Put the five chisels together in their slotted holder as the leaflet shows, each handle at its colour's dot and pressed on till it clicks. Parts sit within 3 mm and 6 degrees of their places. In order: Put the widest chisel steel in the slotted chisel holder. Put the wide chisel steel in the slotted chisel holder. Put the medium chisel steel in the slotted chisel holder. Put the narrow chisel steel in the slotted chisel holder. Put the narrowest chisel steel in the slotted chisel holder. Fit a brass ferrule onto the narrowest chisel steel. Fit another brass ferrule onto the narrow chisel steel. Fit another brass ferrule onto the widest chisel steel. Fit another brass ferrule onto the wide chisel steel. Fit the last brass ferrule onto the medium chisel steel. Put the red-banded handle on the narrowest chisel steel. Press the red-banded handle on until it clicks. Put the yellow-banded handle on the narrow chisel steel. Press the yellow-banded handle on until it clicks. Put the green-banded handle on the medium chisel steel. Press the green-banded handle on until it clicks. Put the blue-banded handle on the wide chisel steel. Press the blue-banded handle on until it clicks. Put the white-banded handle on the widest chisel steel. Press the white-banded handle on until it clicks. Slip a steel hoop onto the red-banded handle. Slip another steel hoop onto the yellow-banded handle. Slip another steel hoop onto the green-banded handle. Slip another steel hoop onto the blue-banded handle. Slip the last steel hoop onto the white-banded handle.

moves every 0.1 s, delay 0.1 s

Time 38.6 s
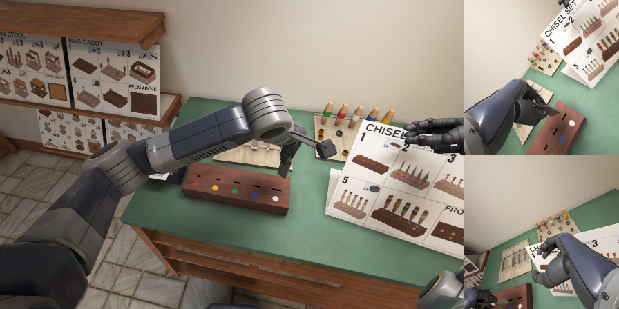C550 R602582336423552538557529576036t515521624i524572625m506572625r490540566l478539559e599612261 L535607340501600500440500420000t515460624i518446626m506455563r490457556l478458551e445584316

R542493501487518489500 L499528504501478500500e513511495
R542493501487518489500 L499521503501483500500
R542493502487518490500 L498514501501488500500
R541493502486518490500 Lt503489496
R541494502486518490500 L498501499
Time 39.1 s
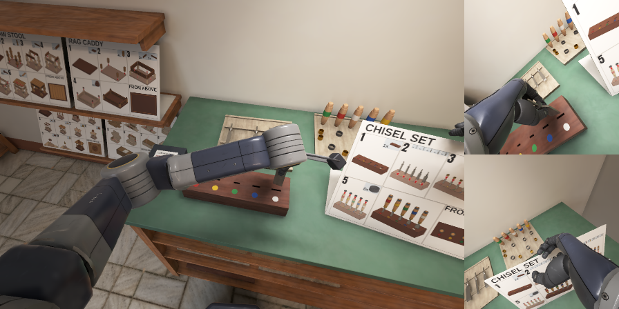C550 R627579338450575544584531544036t515521624i524572625m506572625r490540566l479539559e611597263 L535620342500600500472500404000t515460624i518446626m506455563r490457556l478458551e451590313

R540494502486518490500e514469507 L499499499500500500500
R540495502485518490500e513466508 L499499499
R540496501485517491500
R540496502485517491500
R539497502485517491500
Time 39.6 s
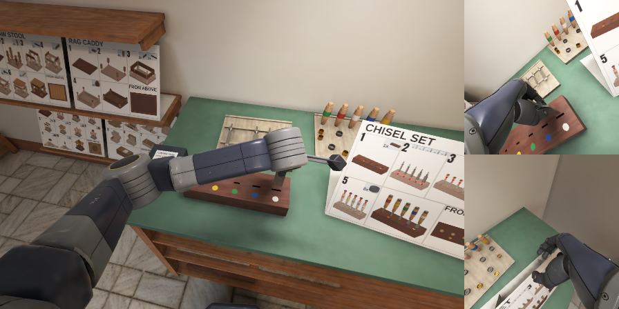C550 R652577338478592531597522505036t515521624i524572625m506572625r490540566l479539559e618579268 L535621342500600500474500404000t516460624i518446626m506455563r490457556l478458551e451590313

R538499501484516491500
R537501498484515491500
R534503496485515491500
R524504494489511493500
R514505493493507495500
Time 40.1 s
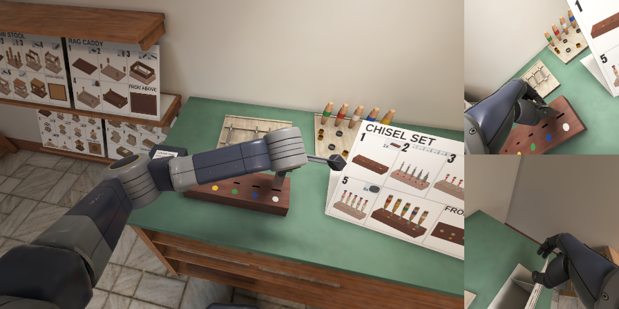C550 R674578336499600506596503471036t515521624i524572625m506572625r490540566l479539559e617562279 L535621342500600500474500404000t516460624i518446626m506455563r490457556l478458551e451590313

R506504495496503497500
hold
R498499499500500500500
hold
hold
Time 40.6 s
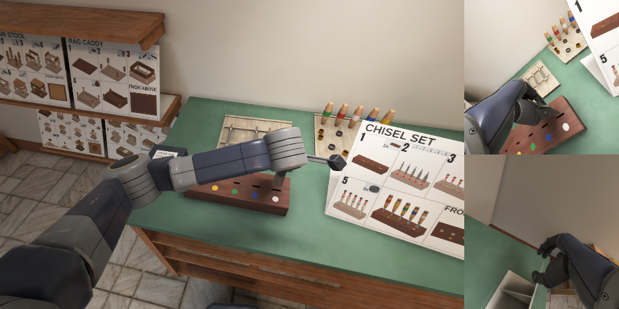C550 R679579334503600498594497465036t515521624i524572625m506572625r490540566l479539559e615559281 L535621342500600500474500404000t516460624i518446626m506455563r490457556l478458551e451590313

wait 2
R498500499
R497500499
hold
Lt504489497
hold
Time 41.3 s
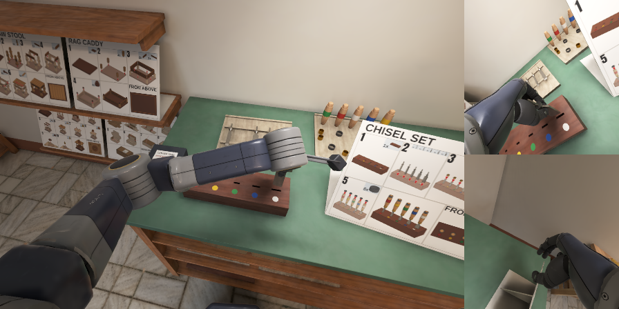C550 R678579335503600498594497465036t515521624i524572625m506572625r490540566l479539559e615559281 L535621342500600500474500404000t516460624i518446626m506455563r490457556l478458551e451590313

hold
L499500498501498500500
L498501496502494498500
L498502495503491497500
L498502495503491498500
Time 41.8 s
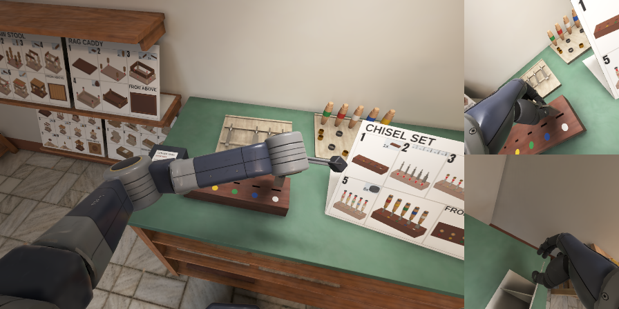C550 R678579335503600498594497465036t515521624i524572625m506572625r490540566l479539559e615559281 L534621341502600502480503402000t517461625i518446626m506455562r490457556l478458551e451591312

L499503496502494498500
L499505498501497499500
L499505499
L499505499
L499505499
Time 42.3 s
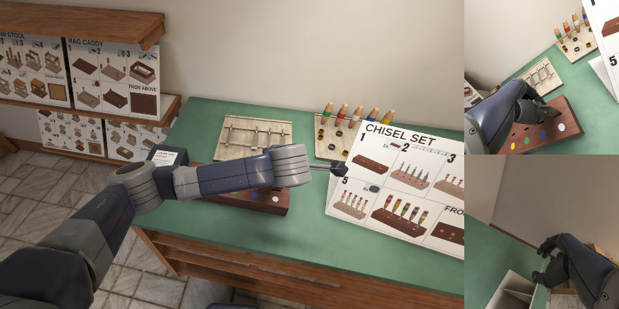C550 R678579335503600498594497465036t515521624i524572625m506572625r490540566l479539559e615559281 L535624340504600505487505401000t517461625i518446626m506455562r490457556l478458551e452593311

L499505499
L499504499
L499504499
L499505499
L499499499
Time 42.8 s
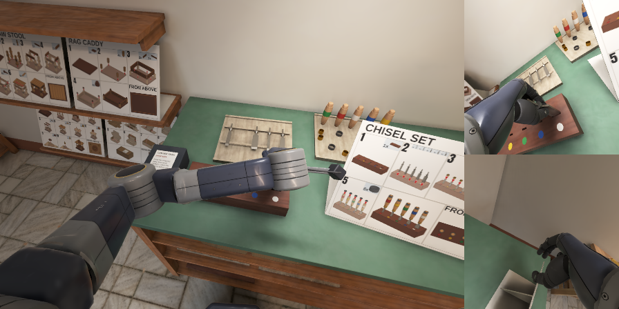C549 R678579335503600499594497465036t515521624i524572625m506572625r490540566l479539559e615559281 L535626340504600505487506401000t517460625i518446626m506455562r490457556l478458551e452594310

hold
hold
hold
hold
Lt502489496
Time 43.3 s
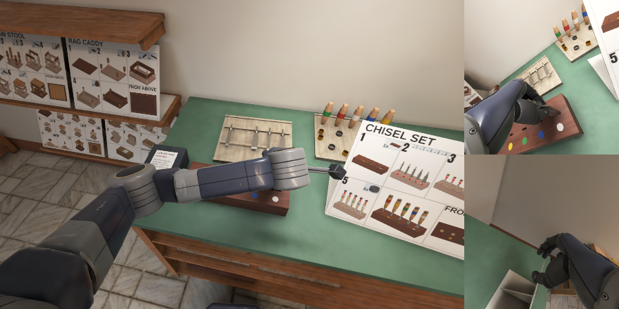C550 R678579335503600498594497465036t515521624i524572625m506572625r490540566l479539559e615559281 L535626340503600505487505401000t517461625i518446626m506455562r490457556l478458551e452594310

L499498498
L498491496
L497484492
L494485479
L492490466
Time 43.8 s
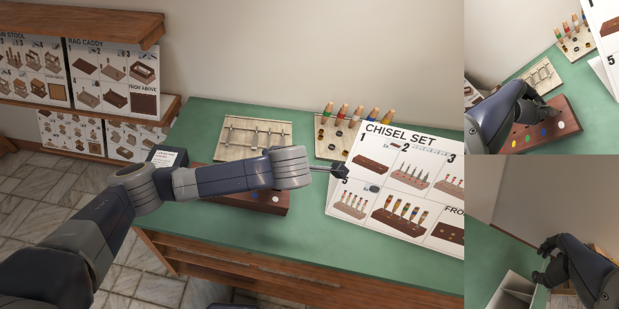C550 R678579335503600498594497465036t515521624i524572625m506572625r490540566l479539559e615559281 L534622338504600505487506401000t517461625i518446626m506455562r490457556l478458551e452594311

L492495467e501503498
L494498476
L496499488
hold
L499499499
